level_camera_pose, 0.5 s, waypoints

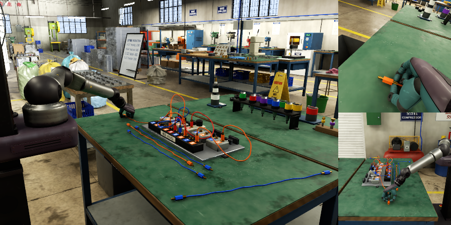R -272 514 1687, -21 91 35, 85 0 52, 1, tips 18 34 106, 19 56 107, 7 44 73, -10 40 65, -21 39 59. Base. Camera 510, 0 27 96, 100 0 0
R432629672479591535585500552001t500500500i500500500m500500500r500500500l500500500 B500500500

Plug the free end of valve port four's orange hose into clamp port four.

R432629672479591535585500552000t500504499i501496499m500500495r500500495l501501496
